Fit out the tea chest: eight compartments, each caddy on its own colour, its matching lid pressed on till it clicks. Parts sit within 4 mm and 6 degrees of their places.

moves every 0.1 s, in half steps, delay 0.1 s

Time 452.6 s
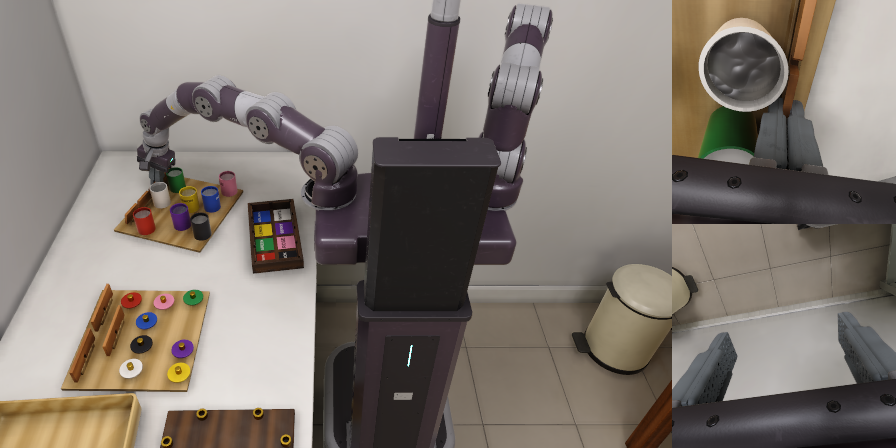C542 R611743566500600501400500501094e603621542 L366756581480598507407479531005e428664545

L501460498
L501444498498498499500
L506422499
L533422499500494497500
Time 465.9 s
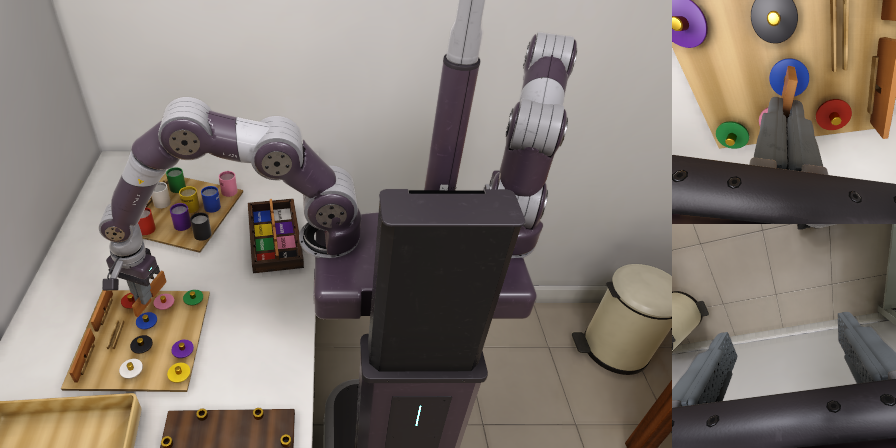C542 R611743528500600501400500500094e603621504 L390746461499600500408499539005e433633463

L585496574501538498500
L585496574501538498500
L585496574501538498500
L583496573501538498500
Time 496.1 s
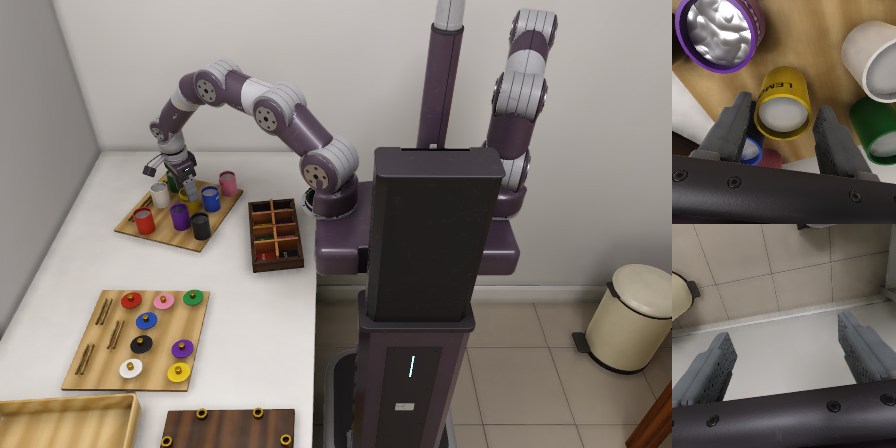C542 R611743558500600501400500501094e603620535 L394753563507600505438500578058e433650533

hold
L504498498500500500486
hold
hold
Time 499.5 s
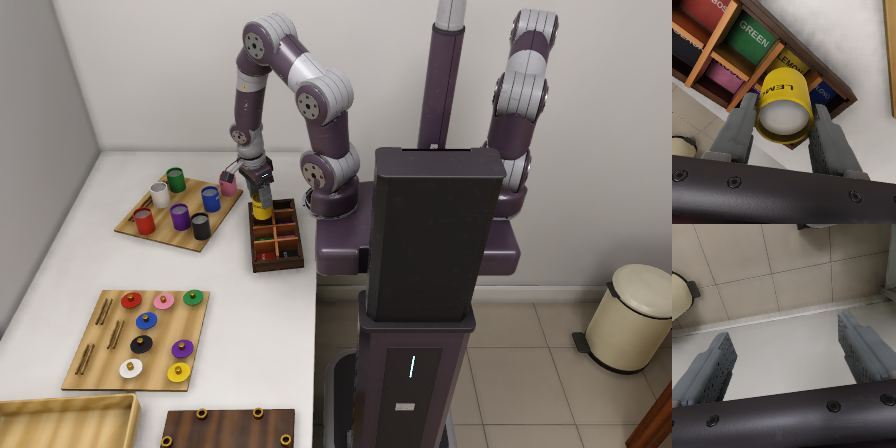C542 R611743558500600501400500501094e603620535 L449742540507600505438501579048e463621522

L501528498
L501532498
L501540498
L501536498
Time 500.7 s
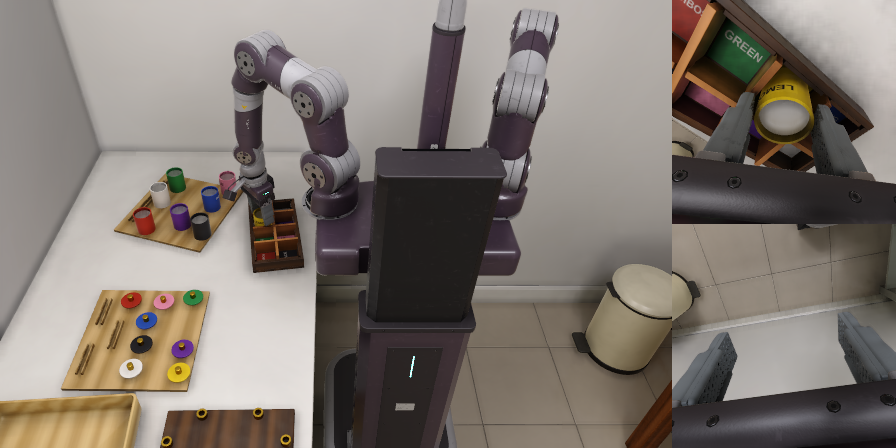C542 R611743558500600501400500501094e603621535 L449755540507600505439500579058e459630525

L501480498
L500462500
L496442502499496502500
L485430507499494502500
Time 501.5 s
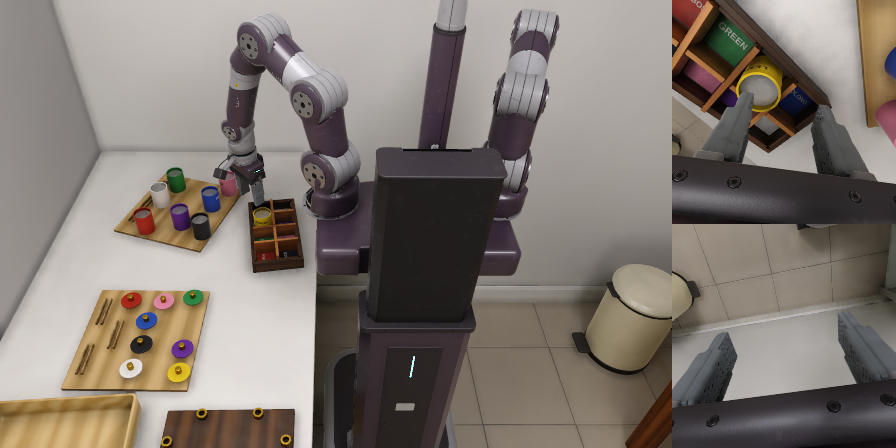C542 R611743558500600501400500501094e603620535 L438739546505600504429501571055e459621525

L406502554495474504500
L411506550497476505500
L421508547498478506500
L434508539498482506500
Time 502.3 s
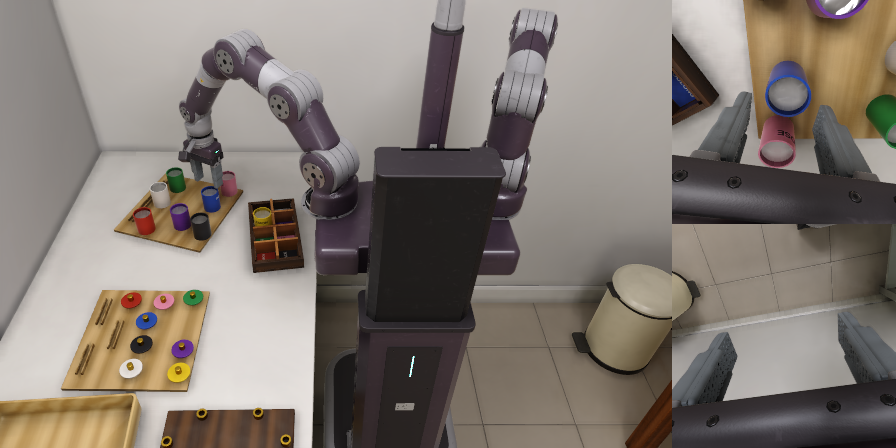C542 R611743558500600501400500501094e603620535 L409742564500600500413501549058e446634534

hold
hold
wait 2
L504496498
hold
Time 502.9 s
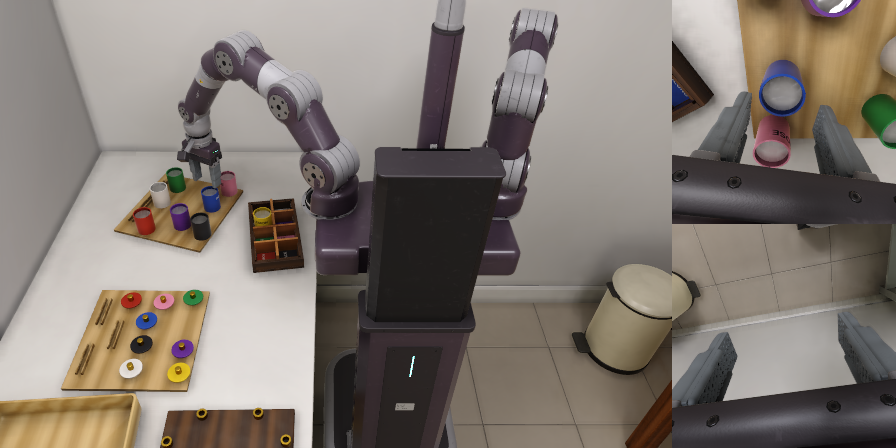C542 R611743558500600501400500501094e603620535 L409742564500600500413500549058e446634534

hold
hold
L502512497500498500500
L502528497
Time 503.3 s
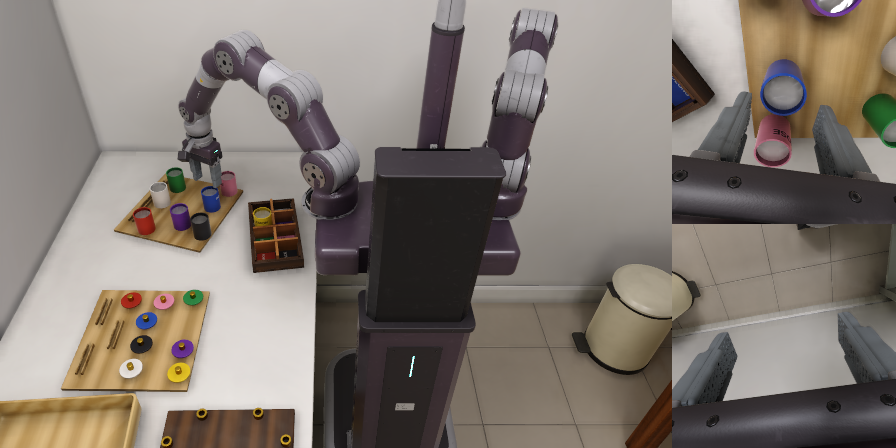C542 R611743558500600501400500501094e603620535 L409743564500600500413500549058e446634534

L502542497
L502546497
L501536498
L501524498
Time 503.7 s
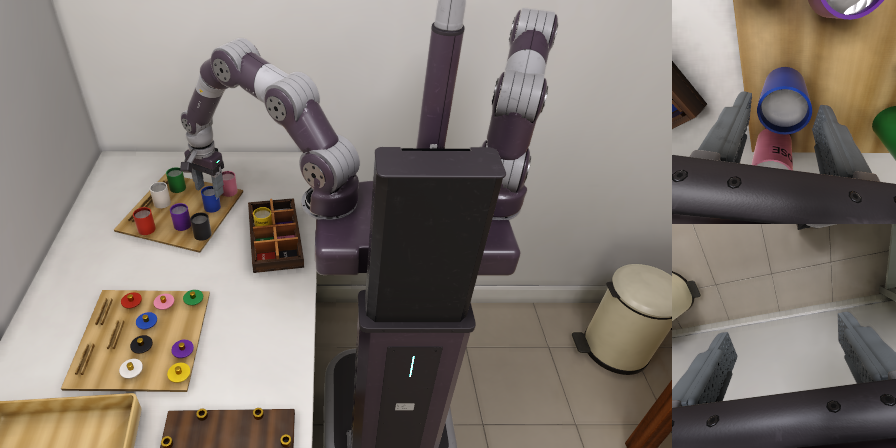C542 R611743558500600501400500501094e603620535 L409752564500600500413500549058e443640536

L502512497
hold
hold
L501496498502500501487
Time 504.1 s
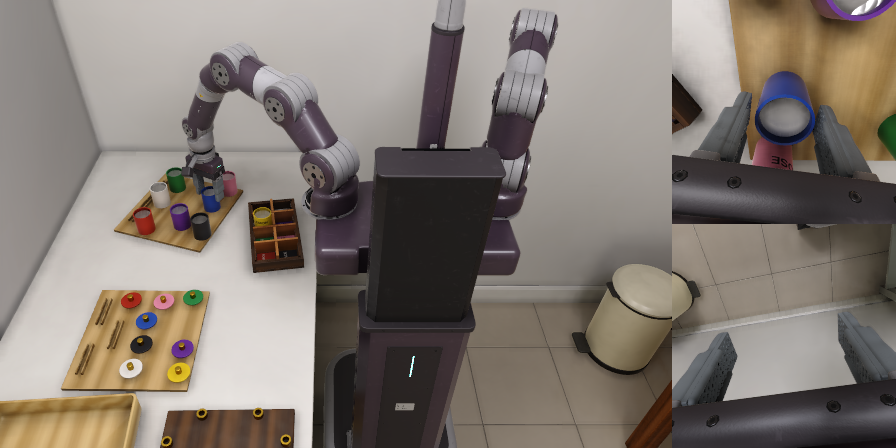C542 R611743558500600501400500501094e603620535 L409754564500600500413500549058e443642537

hold
L501498498500500500494
hold
L501494498
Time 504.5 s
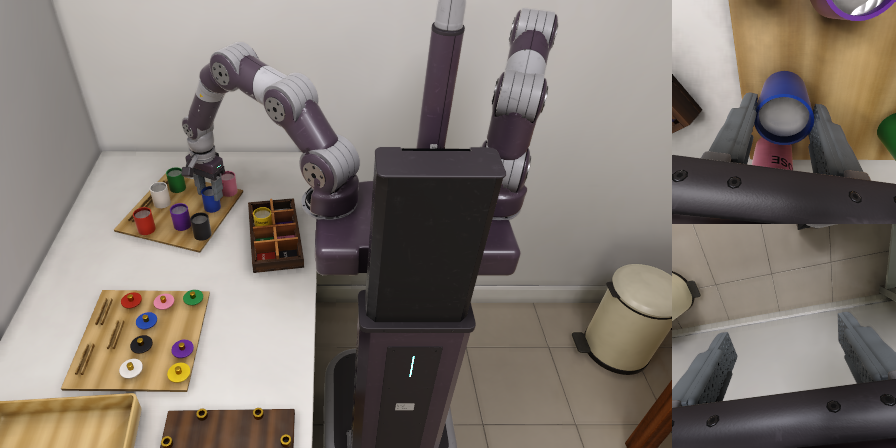C542 R611743558500600501400500501094e603620535 L409754564500600500413500549048e443642537

L503482500
L507466497
L526452491
L549444486
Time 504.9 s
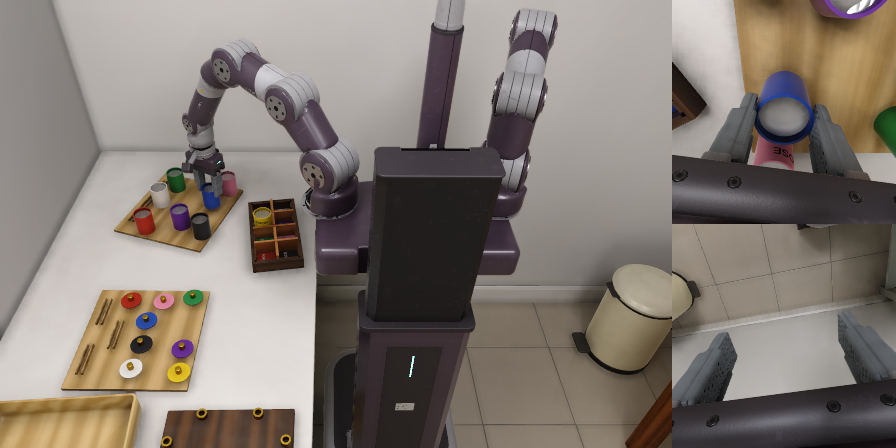C542 R611743558500600501400500501094e603620535 L411748563500600500413500549048e446636535

L573444480
L589450477
L599458474
L596468475
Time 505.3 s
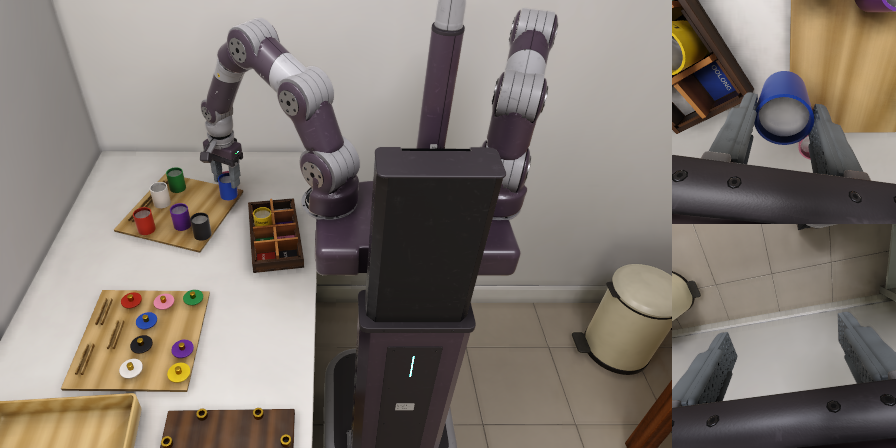C542 R611743558500600501400500501094e603620535 L429737559499600500413499549048e458623531

L588480476
L574492479
L555500485
L536504491
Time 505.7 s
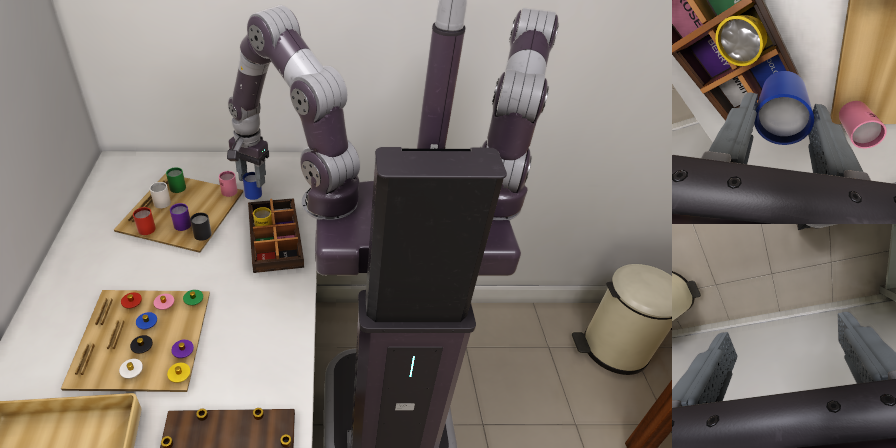C542 R611743558500600501400500501094e603620535 L444735555499600500413499549048e467618528

L519502494
hold
hold
hold
hold
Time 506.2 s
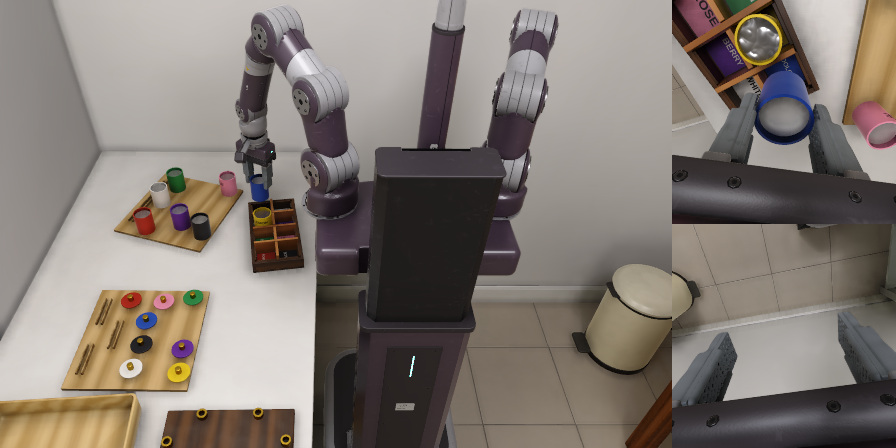C542 R611743558500600501400500501094e603620535 L447736554500600500413500549048e468618528

hold
L498498499
hold
L500498500
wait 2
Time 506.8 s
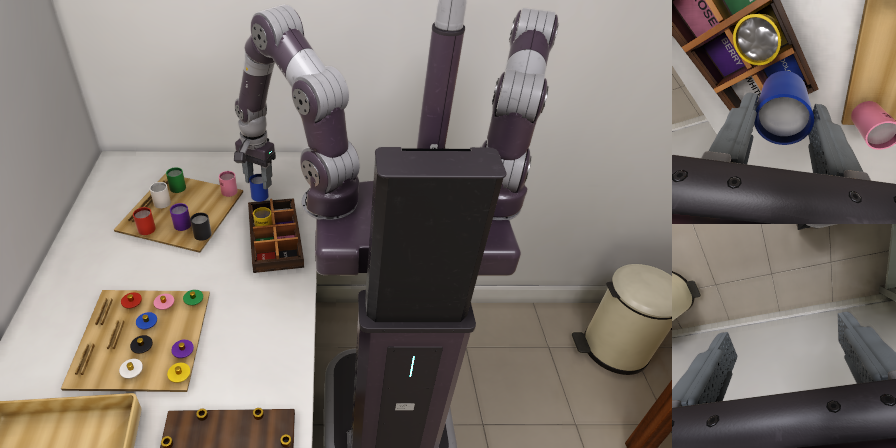C542 R611743558500600501400500501094e603620535 L446736554500600500413500549048e468618528

L501514498
L503530500499500502500
L504538498
L501534498
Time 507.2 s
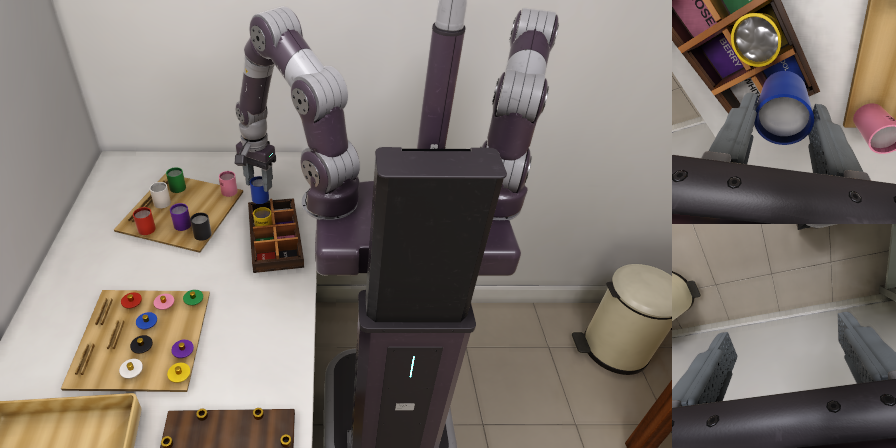C542 R611743558500600501400500501094e603620535 L447740555499600499413500549048e466621531

L501530498
L501528498
L501532498
L501540498
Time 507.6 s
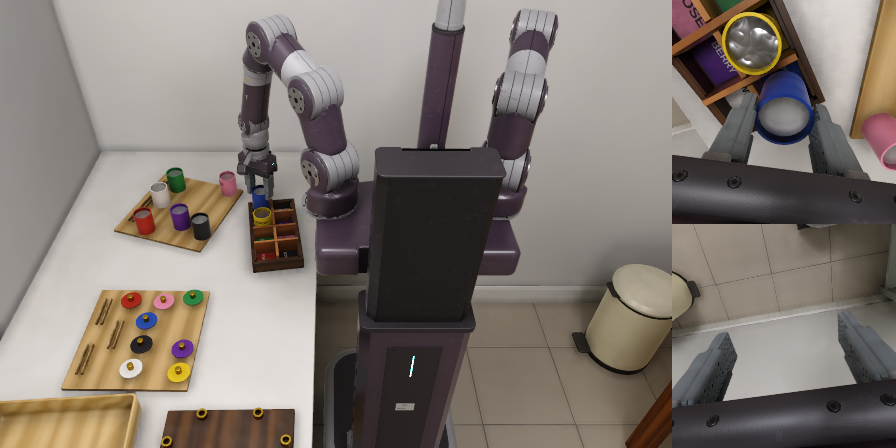C542 R611743558500600501400500501094e603620535 L447747555499600499413500549048e463626535

L501536498
L500524497500500500500
L500510497
hold
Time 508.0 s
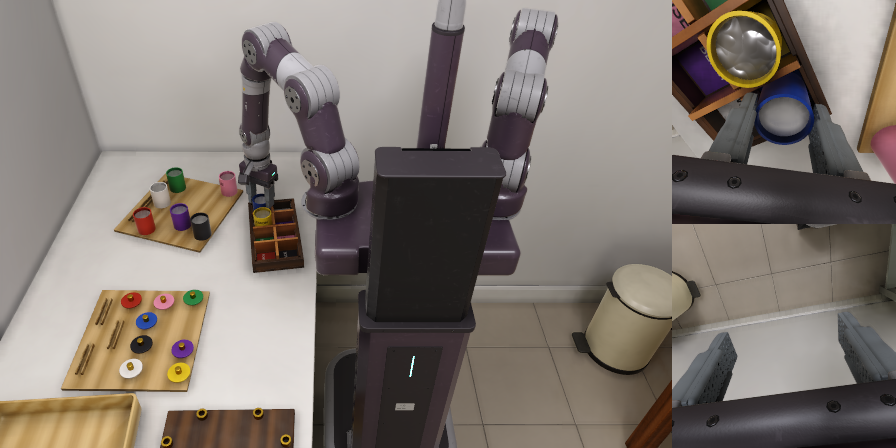C542 R611743558500600501400500501094e603620535 L447754555499600499413500549048e461631538

hold
L501502498
L501502498500500500510
L501502498500500500507
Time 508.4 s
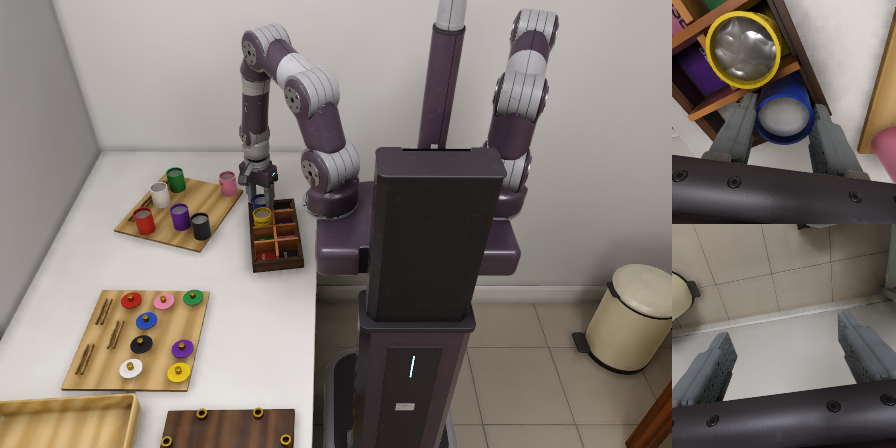C542 R611743558500600501400500501094e603620535 L447754555500600499413500549048e460631538

hold
hold
L501494498
L500480497
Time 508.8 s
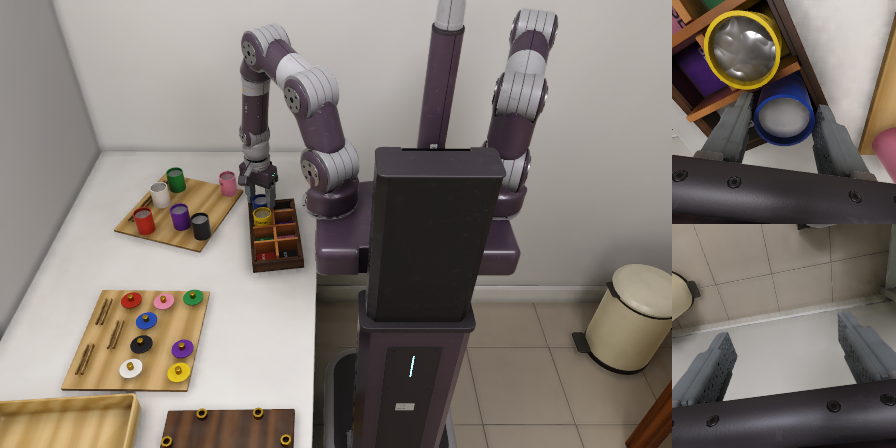C542 R611743558500600501400500501094e603620535 L447755555500600499413500549055e461631538

L498460499
L495438504499500502500
L484426516496500502500
L458442539492500504500
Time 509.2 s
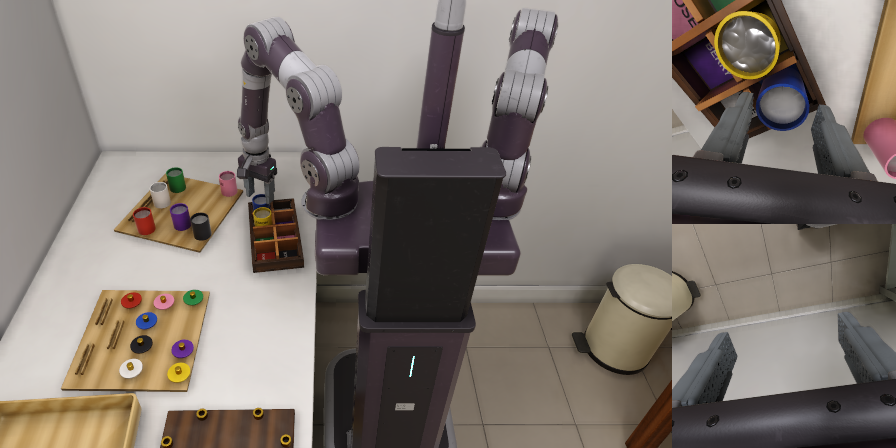C542 R611743558500600501400500501094e603620535 L446745555499600498413500549055e465623533

L433468563489500505503
L419490577488500506500
L417502579488500506500
L428508571490500508500
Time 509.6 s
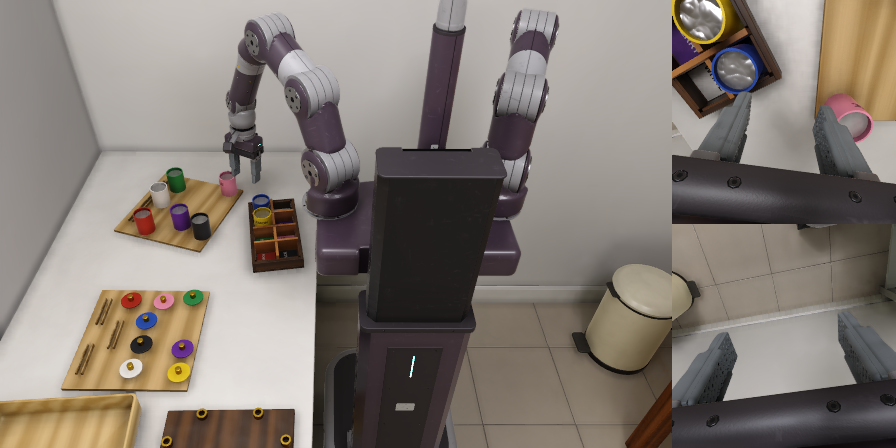C542 R611743558500600501400500501094e603620535 L432739569495599491413501549058e460629541

L440508558493500507500
L456508542495500507500
L472506526
L486502512
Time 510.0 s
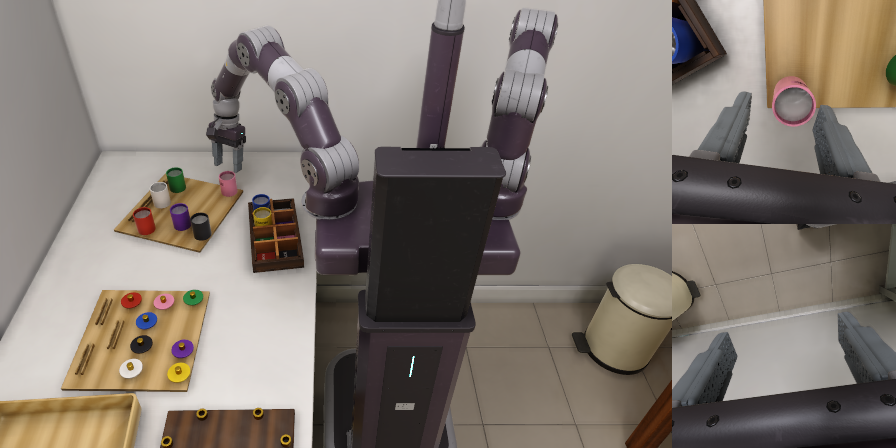C542 R611743558500600501400500501094e603620535 L420741581492599485413500549058e455639548

hold
hold
hold
hold
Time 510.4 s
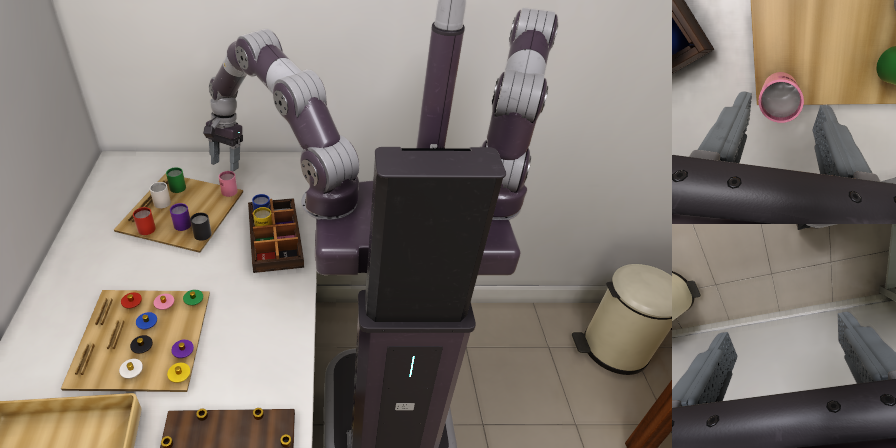C542 R611743558500600501400500501094e603620535 L419741582491599485413500549058e455639549

L501514498
L504530498497500500500
L504542498
L501546498
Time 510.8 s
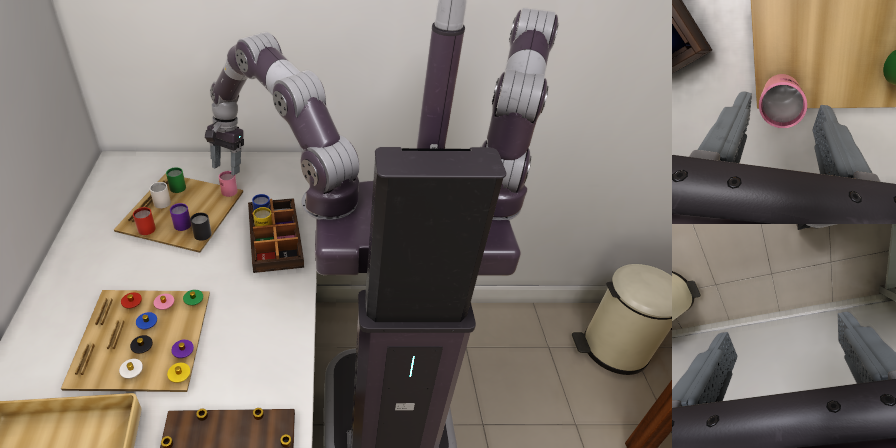C542 R611743558500600501400500501094e603620535 L420747582491598484413500549058e454643551

L501538498
L502526497
L501512498
hold
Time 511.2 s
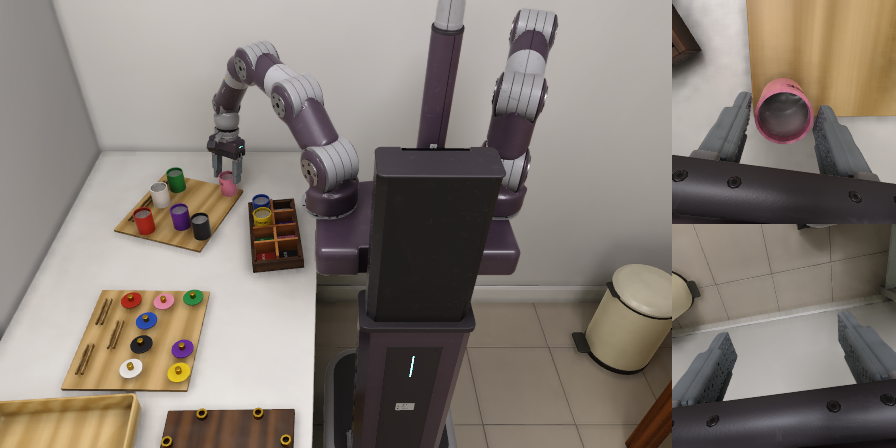C542 R611743558500600501400500501094e603620535 L420753582491598484413500549058e453647552

L501498498
L501498498502500501486
hold
hold
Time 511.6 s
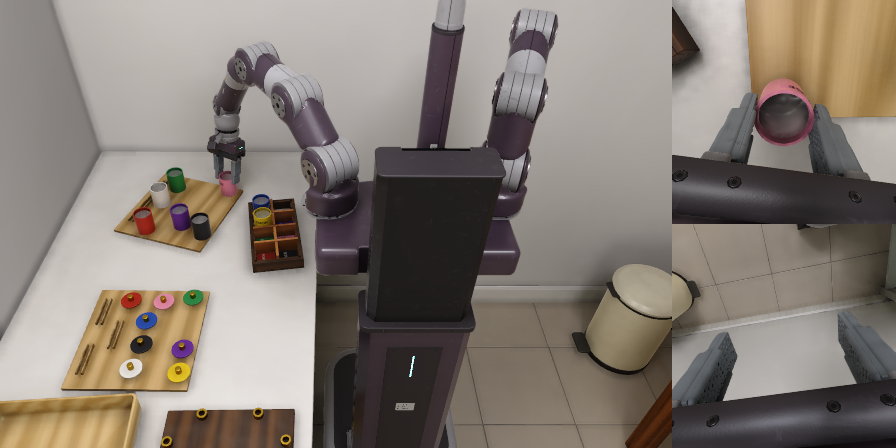C542 R611743558500600501400500501094e603620535 L419754582491598484413500549048e453647552

hold
L501494498500500500494
L501480498
L502464497
L514448483
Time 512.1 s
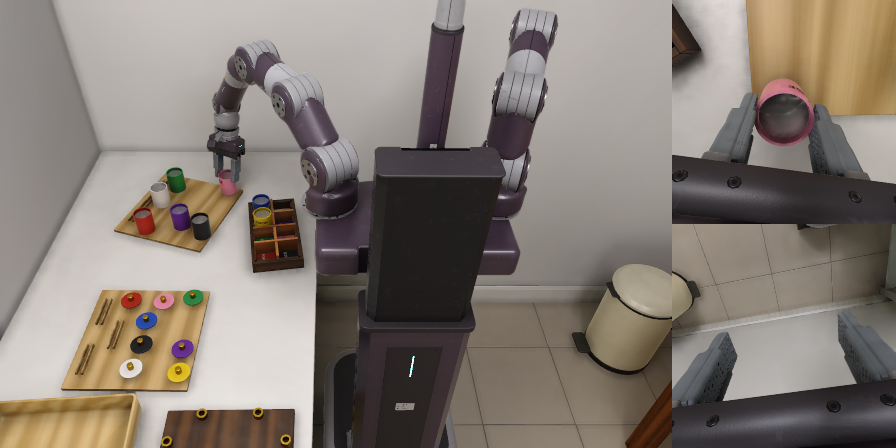C542 R611743558500600501400500501094e603620535 L420750582491598485413499549048e454644551

L529440466
L545444446
L560454429
L568462421
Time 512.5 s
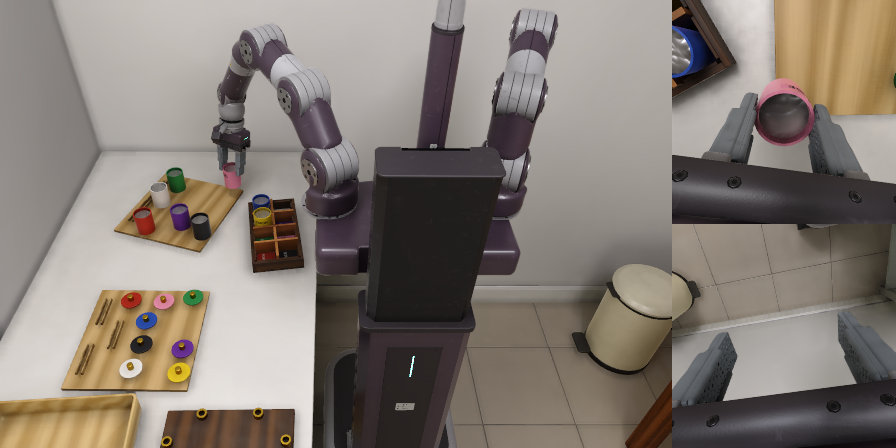C542 R611743558500600500400500501094e603620535 L426740574490598485413499549048e458634546

L570466417
L569472419
L568474418
L569480416
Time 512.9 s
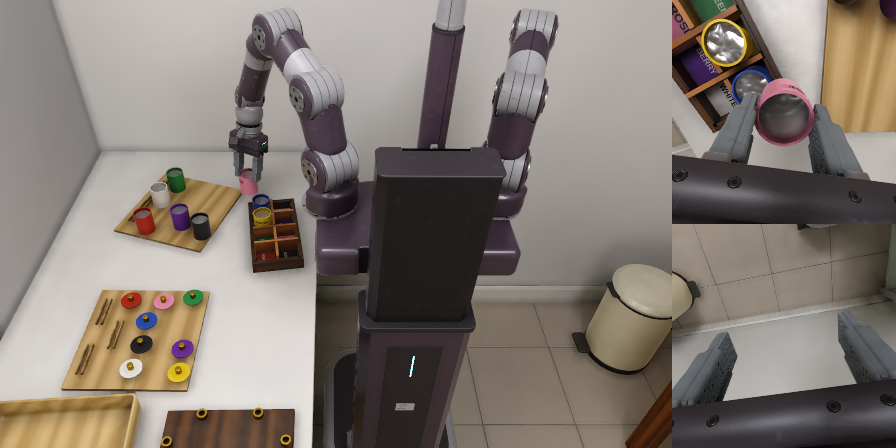C542 R611743558500600500400500501094e603620535 L442733555490598485413499549048e470619532

L572486416
L573494414500500497500e536472457
L569502416e531480463
L561512428
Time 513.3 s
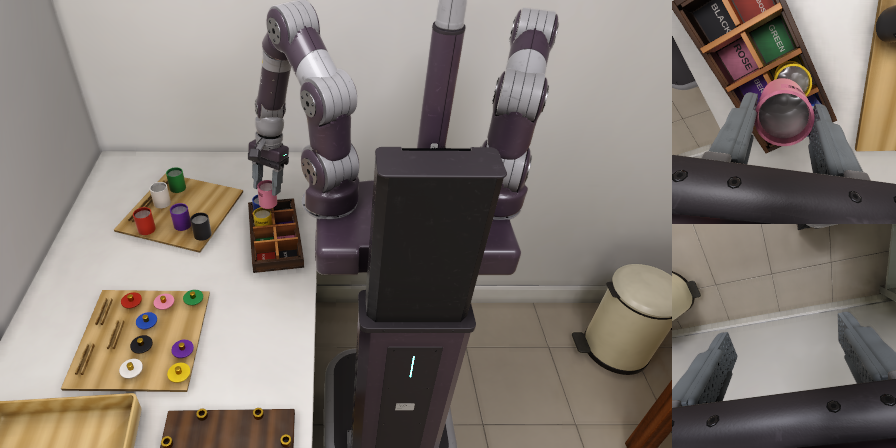C542 R611743558500600501400500501094e603620535 L455732539491598485413499549048e476613524

L550516440
L536514457
L525510471
L512504486
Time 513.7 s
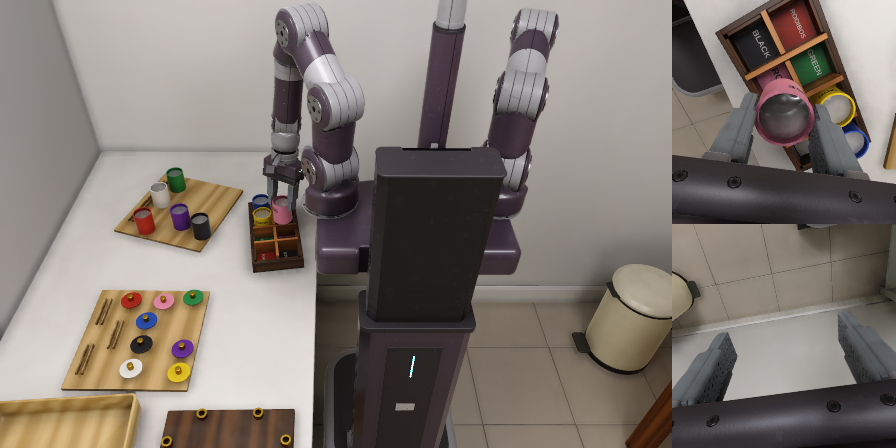C542 R611743558500600501400500501094e603620535 L465735528491598485413499549048e481612518

hold
hold
hold
hold
L501516498497500500500
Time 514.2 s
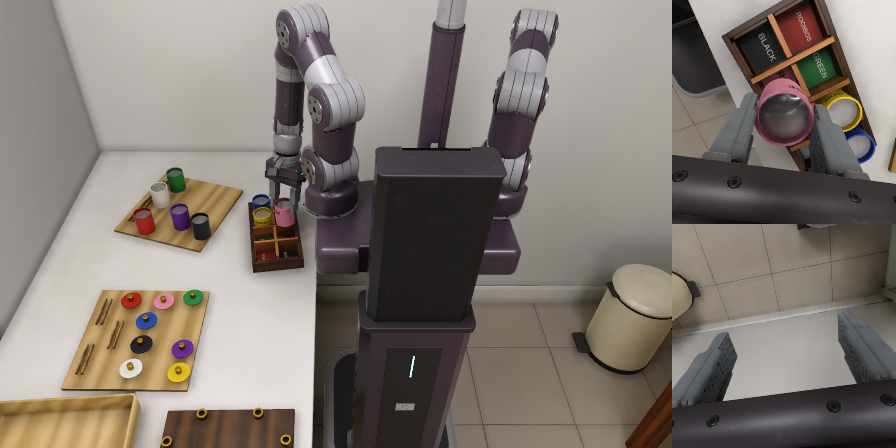C542 R611743558500600501400500501094e603620535 L465735527491598485413500549048e481613518

L501532498e484528530
L501540498e481530533
Re500502497 L500538500e488532521
L500532500
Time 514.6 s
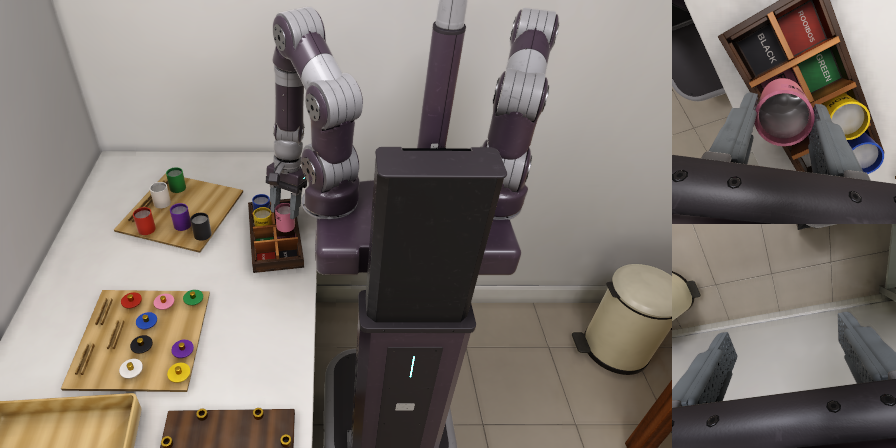C542 R611743558500600501400500501094e603620535 L466742527491598483413501549048e478619524

L501528498
L501534498
L501540498
L500536497
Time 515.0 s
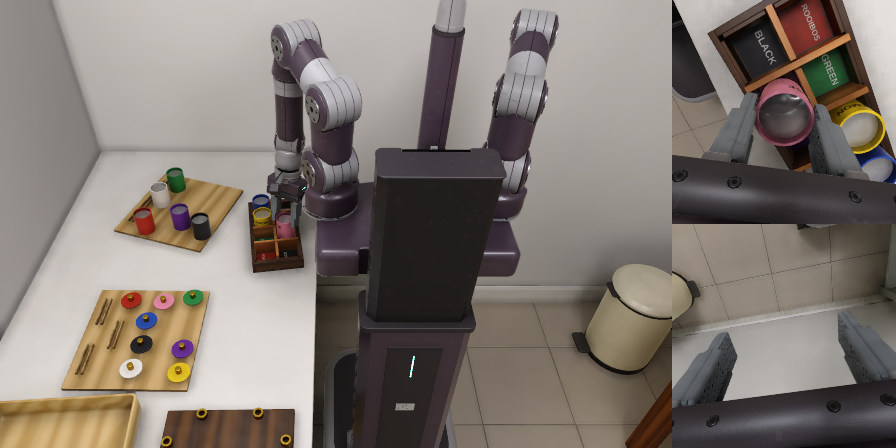C542 R611743558500600501400500501094e603620535 L466750527491598483413500549048e477627526

L500524497
L500510500
L500504500
hold
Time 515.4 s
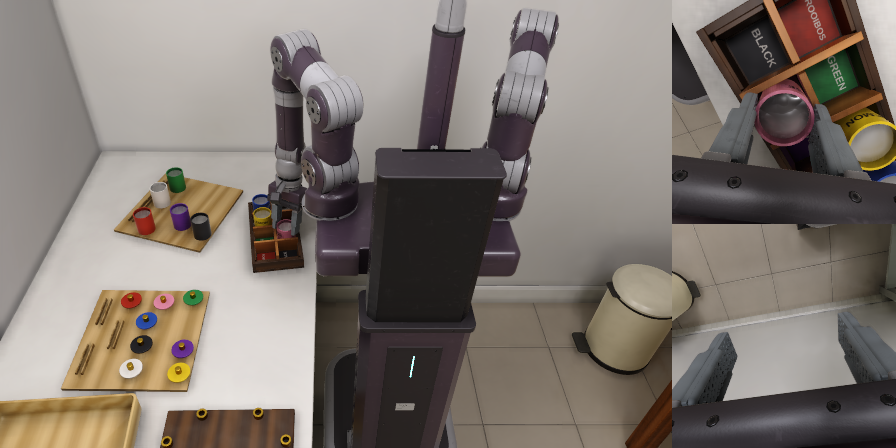C542 R612743558500600501400500501094e603620535 L466754527491598483413500549048e477629526

hold
L500504500500500500510
L500504500500500500507
hold
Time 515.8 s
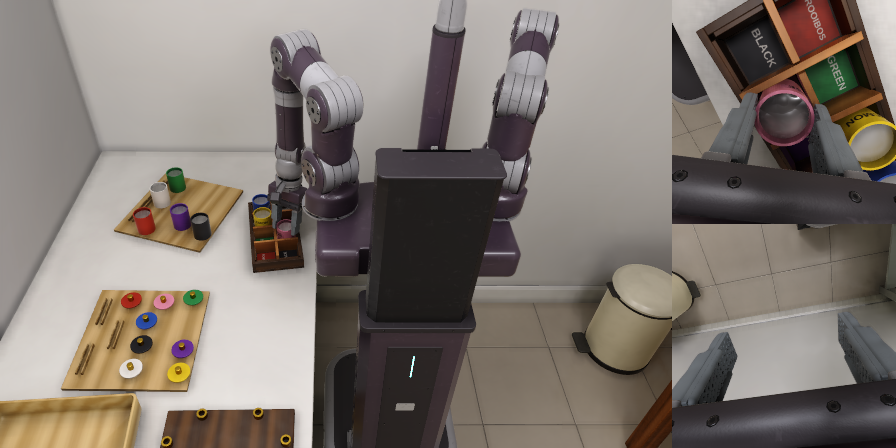C542 R611743558500600501400500501094e603620535 L466754527491598483413500549057e477630526

hold
L500488500
L500472500
L501452498
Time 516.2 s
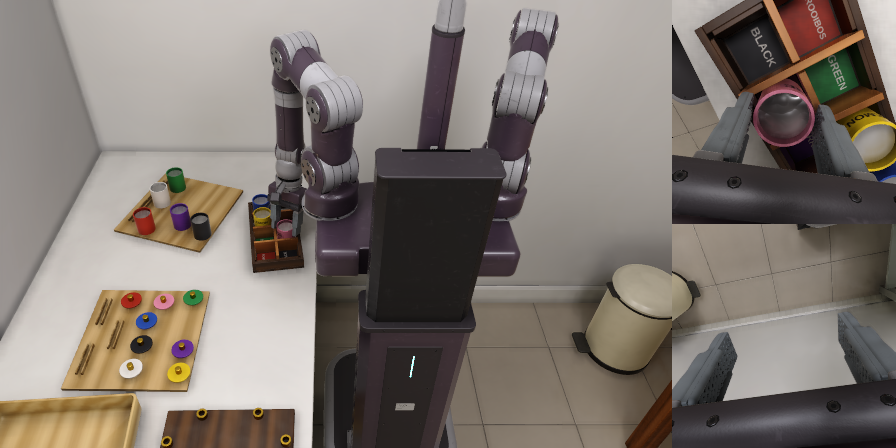C542 R611743558500600501400500501094e603620535 L466753527491598483413500549055e477627526

L498430499
L481428506501508498500
L452442520501518498500
L424464532500526497500
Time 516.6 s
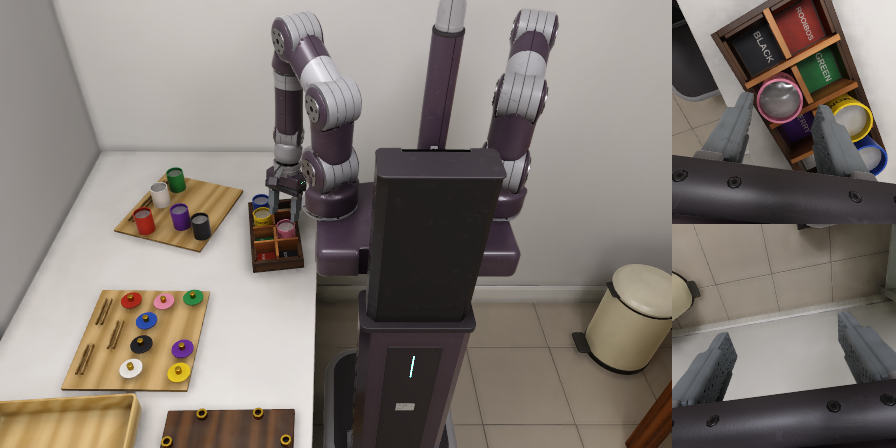C542 R612743558500600501400500501094e603620535 L463740528491598485415500552055e477615523

L405482541501532498500
L400498542501532498500
L397502542500532500500
L397502542502532501500
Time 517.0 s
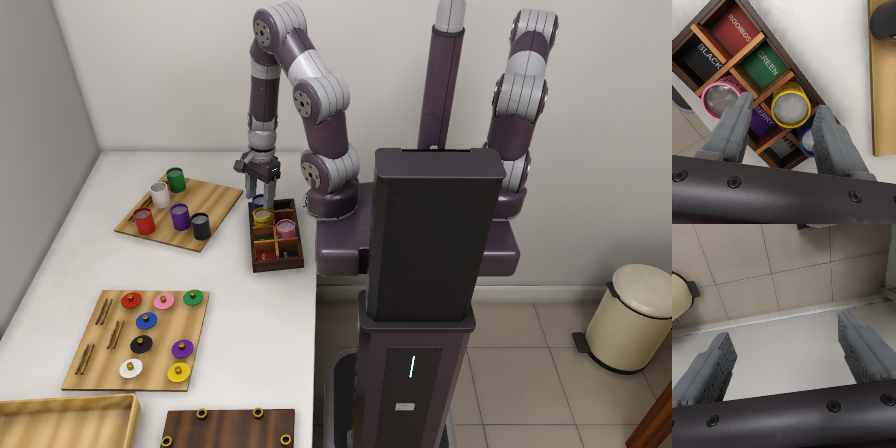C542 R611743558500600501400500501094e603620535 L443737537490599487428501570055e465616526

L398502543502532501500
L398504543502532501500
L397504542502532501500
L397504542502532501503
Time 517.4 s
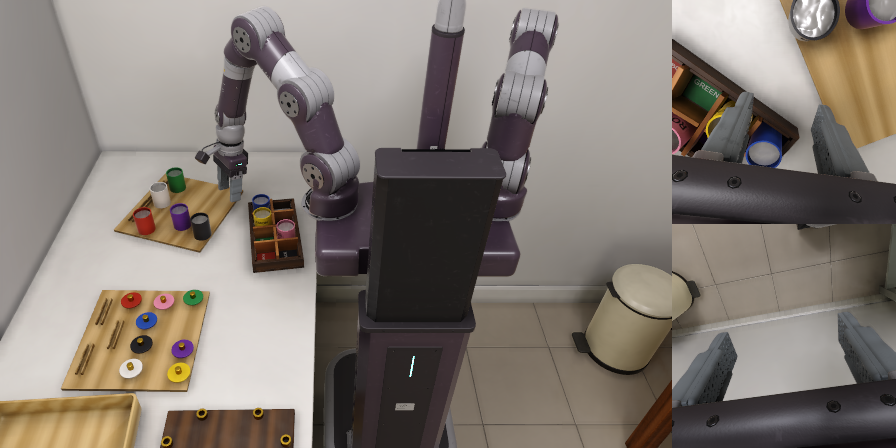C542 R611743558500600501400500501094e603620535 L422738546488599491447501585055e454622530

L397504542502532504500
L397506542502532504500
L398506543500532503500
L397506542500532503500
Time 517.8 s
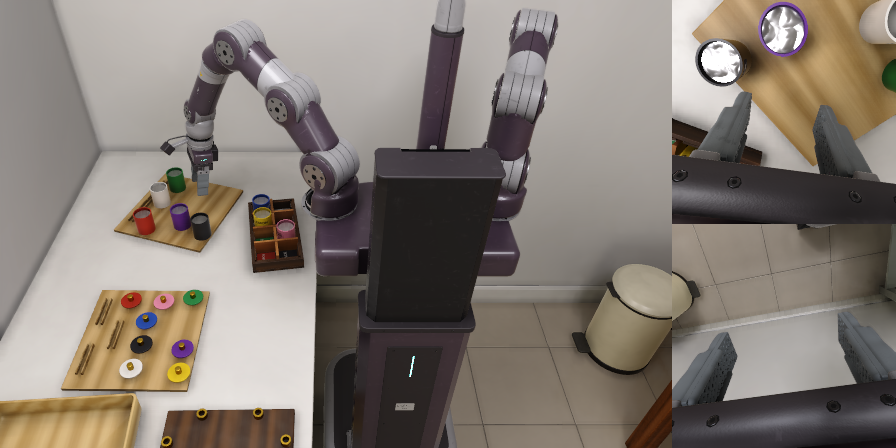C542 R611743558500600501400500501094e603620535 L400739556486599494468501595058e443631533

L400506542502532504500
L405506538502530504500
L418506533500526503500
L436506526500522503500
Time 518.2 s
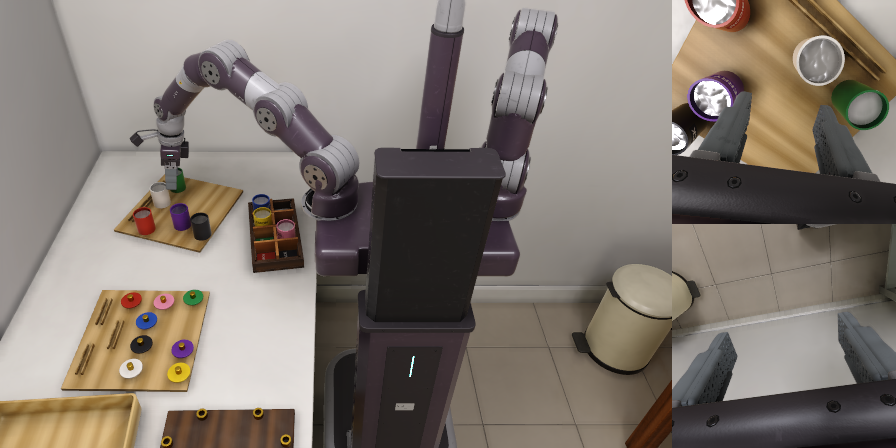C542 R611743558500600501400500501094e603620535 L382740564484599497487501599058e436641535

L456502518502516504500
L476500510502508504500
L490498503
hold
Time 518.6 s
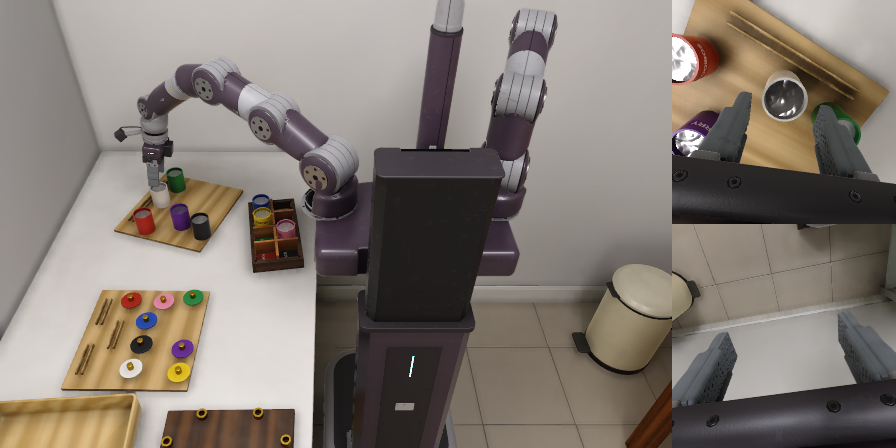C542 R611743558500600501400500501094e603620535 L372742568483599499499500600058e432650536

hold
hold
L501512498
L503528500
